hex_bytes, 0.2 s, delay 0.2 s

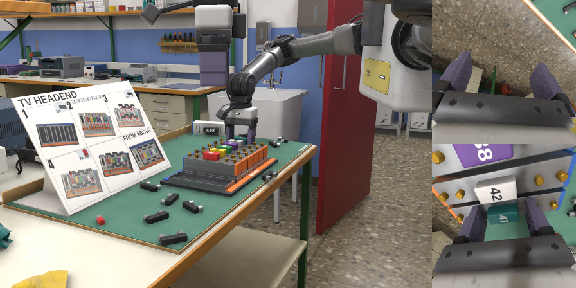R 78 329 1340, 1 100 0, -88 1 47, 63. L -1 65 691, 0 100 0, 6 0 100, 94. Base. Camera 417, 0 25 97, 100 1 0

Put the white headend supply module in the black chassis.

7DD81378B7FF807819533800800800800800800000800800800
